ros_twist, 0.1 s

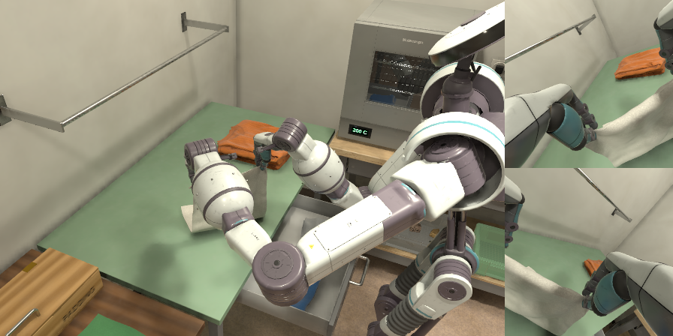R 601 5 1074, 13 -12 -98, 73 -66 18, 0, tips 22 47 154, 30 66 156, 6 63 154. L 762 180 1069, 12 -12 -99, -73 67 -17, 0, tips 23 -45 153, 35 -63 155, 7 -60 153. Base. Camera 107 1175 1938, 34 -75 -57, -91 -42 1

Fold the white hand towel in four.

right_twist: {linear: {x: -0.054, y: 0.058, z: -0.070}, angular: {x: 0.00, y: 0.00, z: 0.00}}
right_gripper: {position: 0.000}
right_thumb: {thumb_x: 0.000, thumb_y: 0.000, thumb_z: 0.000}
right_index: {index_x: 0.000, index_y: 0.000, index_z: 0.000}
right_middle: {middle_x: 0.000, middle_y: 0.000, middle_z: 0.000}
left_twist: {linear: {x: -0.052, y: 0.048, z: -0.073}, angular: {x: 0.00, y: 0.00, z: 0.00}}
left_gripper: {position: 0.000}
left_thumb: {thumb_x: 0.000, thumb_y: 0.000, thumb_z: 0.000}
left_index: {index_x: 0.000, index_y: 0.000, index_z: 0.000}
left_middle: {middle_x: 0.000, middle_y: 0.000, middle_z: 0.000}
cmd_vel: {linear: {x: 0.000, y: 0.000}, angular: {z: 0.00}}
